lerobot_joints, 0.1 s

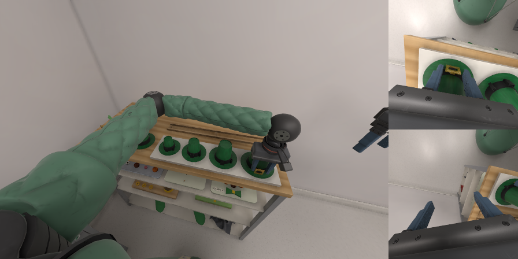R joints 92 82 -75 127 -80 103 -159, 551 -455 216, 0 0 -100, -42 91 0, 89. L joints 83 13 -87 120 85 -95 106, 499 -167 59, -2 0 -100, 2 100 0, 43. Torso joints 588. Base. Head 14 39. Camera 144 15 517, 74 19 -64, 25 -97 -1
{"right_j1.pos": 92.0, "right_j2.pos": 82.1, "right_j3.pos": -75.2, "right_j4.pos": 127.0, "right_j5.pos": -79.9, "right_j6.pos": 103.1, "right_j7.pos": -158.9, "right_grip.pos": 81, "left_j1.pos": 82.8, "left_j2.pos": 12.6, "left_j3.pos": -86.6, "left_j4.pos": 119.7, "left_j5.pos": 85.4, "left_j6.pos": -94.6, "left_j7.pos": 105.8, "left_grip.pos": 39, "t1.pos": 587.6, "forward.pos": 0.0, "left.pos": 0.0, "turn_left.pos": 0.0, "pan.pos": 14.3, "tilt.pos": 39.4}

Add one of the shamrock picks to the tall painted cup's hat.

{"right_j1.pos": 92.0, "right_j2.pos": 82.1, "right_j3.pos": -75.2, "right_j4.pos": 127.0, "right_j5.pos": -79.9, "right_j6.pos": 103.1, "right_j7.pos": -158.9, "right_grip.pos": 81, "left_j1.pos": 83.0, "left_j2.pos": 12.6, "left_j3.pos": -86.4, "left_j4.pos": 119.7, "left_j5.pos": 85.7, "left_j6.pos": -94.8, "left_j7.pos": 105.8, "left_grip.pos": 39, "t1.pos": 587.7, "forward.pos": 0.0, "left.pos": 0.0, "turn_left.pos": 0.0, "pan.pos": 14.4, "tilt.pos": 39.4}
